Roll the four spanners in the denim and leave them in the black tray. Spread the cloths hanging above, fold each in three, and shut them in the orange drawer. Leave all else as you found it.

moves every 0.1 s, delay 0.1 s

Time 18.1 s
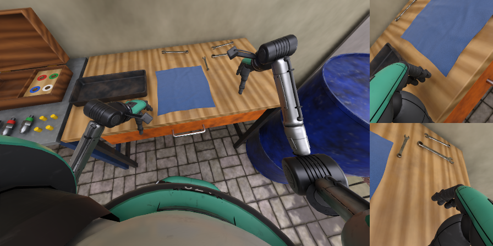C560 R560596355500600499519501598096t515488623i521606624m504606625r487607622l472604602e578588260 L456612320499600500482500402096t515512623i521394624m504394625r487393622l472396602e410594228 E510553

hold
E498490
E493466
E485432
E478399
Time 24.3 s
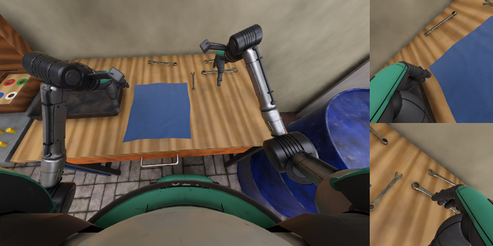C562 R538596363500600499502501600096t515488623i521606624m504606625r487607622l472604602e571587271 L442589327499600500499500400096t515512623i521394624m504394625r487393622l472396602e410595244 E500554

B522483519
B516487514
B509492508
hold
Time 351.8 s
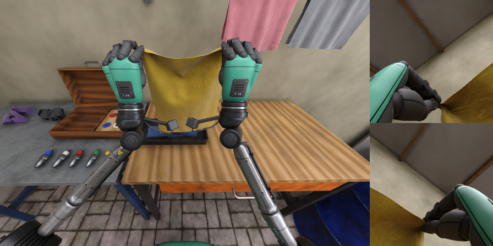C542 R528516339500462593499407462000t516543626i521551626m508549627r488547622l472549609e567606247 L471517340501462593501593538000t513455624i522452625m506450627r487453622l472451610e414597255 E500534

B505456500
B506448500
B507441500
B508437500
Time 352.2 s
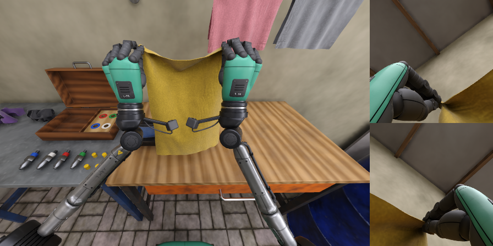C542 R528517339501462593499407462000t516543626i521551626m508549627r488547622l472549609e566606247 L471517340501462593500593538000t513455624i522452625m506450627r487453622l472451610e413597255 E500534

B508435500
B508436500
B507438500
B507443500
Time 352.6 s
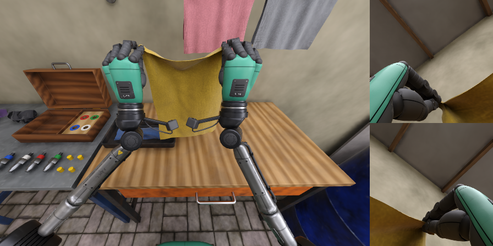C542 R527517339501463593499407463000t516543626i521551626m508549627r488547622l472549609e565606247 L471517340501462593500593538000t513455624i522452625m506450627r487453622l472451610e413597255 E500534

B506450500
B505459500
B503468500
B502480500
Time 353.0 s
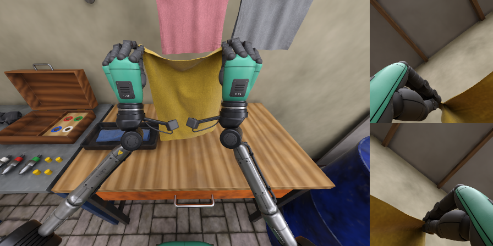C542 R527517339501462593500407462000t516543626i521551626m508549627r488547622l472549609e565606247 L471517340501462593500593538000t513455624i522452625m506450627r487453622l472451610e412597255 E500534

B501491500
hold
hold
hold
